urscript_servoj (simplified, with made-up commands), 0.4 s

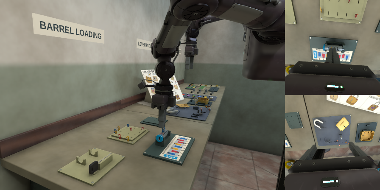R joints -19 131 24 118 -69 33 140, 417 -316 286, 0 0 -100, 0 -100 0, 110. L joints 98 53 -115 117 -71 -5 151, 399 219 84, 0 0 -100, -2 -100 0, 1. Torso joints 795. Base. Camera 185 856 325, 42 -89 -19, -90 -43 3
right: servoj([-0.3311, 2.2906, 0.4188, 2.0515, -1.2078, 0.5811, 2.4356])
right: rq_move(0)
left: servoj([1.7019, 0.9278, -2.0077, 2.0446, -1.2383, -0.0806, 2.6408])
left: rq_move(252)
set_torso([0.795])
set_base([0.000, 0.000, 0.0000])

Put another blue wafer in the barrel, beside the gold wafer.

left: servoj([1.6941, 0.9247, -2.0093, 2.0432, -1.2327, -0.0877, 2.6421])
left: rq_move(255)
